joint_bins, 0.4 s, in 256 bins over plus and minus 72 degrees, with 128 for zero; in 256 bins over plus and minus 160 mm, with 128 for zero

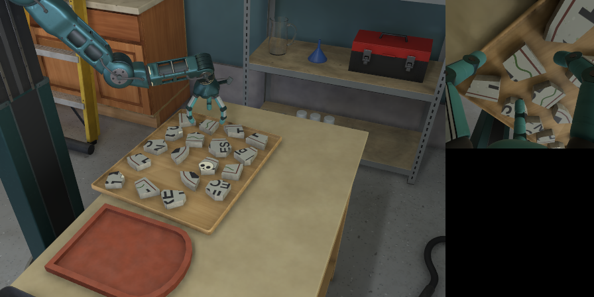R joints -40 29 64 38 -81 107, 407 363 64, 0 0 -100, 37 -93 0, 106, tips 0 -61 153, 53 31 152, -53 30 153. Torso joints 778. Base. Camera 1062 -829 899, -36 72 -59, 90 44 -2

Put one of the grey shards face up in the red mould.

129 129 119 129 134 122 145 128 137 128 119 123 128 136 123 128 128 128 128 128
